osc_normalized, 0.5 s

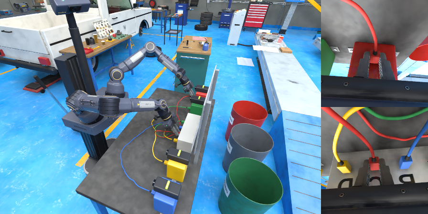R 645 -50 899, 56 0 -83, 0 100 0, 17. L 649 410 898, 56 0 -83, 0 100 0, 17. Base. Camera 807 -785 1665, -28 75 -60, 93 36 0

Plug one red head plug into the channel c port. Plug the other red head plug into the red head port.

[0.019, 0.000, 0.001, 0.000, 0.000, 0.000, 1.00, 0.020, 0.001, 0.000, 0.000, 0.000, 0.000, 1.00, 0.000, 0.000, 0.000]
